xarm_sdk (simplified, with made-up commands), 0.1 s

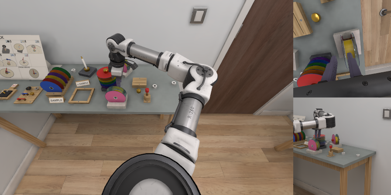R 742 203 152, 0 12 -99, -100 -8 -1, 25. Base. Camera 247 7 619, 65 5 -76, 8 -100 0
arm.set_servo_cartesian([741.5, 203.4, 152.2, -179.4, 7.1, -85.2])
arm.set_gripper_position(197)
base.move(0.0, 0.0, 0.0)

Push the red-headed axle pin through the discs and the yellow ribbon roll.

arm.set_servo_cartesian([750.4, 152.8, 143.7, -179.9, 19.8, -84.3])
arm.set_gripper_position(239)
base.move(0.2, -0.1, 0.0)
